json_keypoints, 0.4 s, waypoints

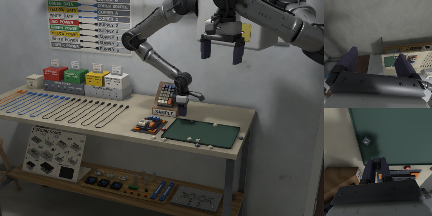R -35 -294 65, 0 0 -100, 89 45 0, 17. L 524 225 538, 0 0 -100, 0 -100 0, 94. Base. Camera 1516 783 800, -74 -58 -35, -62 79 1
{"right": {"points": [-34.5, -294.4, 184.9, -51.5, -302.4, 65.0, -18.0, -285.7, 64.9]}, "left": {"points": [523.6, 225.3, 657.7, 523.6, 168.4, 537.7, 523.6, 282.4, 537.7]}, "base": [0.0, 0.0, 0.000]}

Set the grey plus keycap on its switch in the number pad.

{"right": {"points": [30.9, -341.5, 184.3, 25.1, -357.4, 64.3, 35.8, -325.5, 64.3]}, "left": {"points": [523.5, 225.4, 657.6, 523.5, 168.5, 537.6, 523.5, 282.5, 537.6]}}
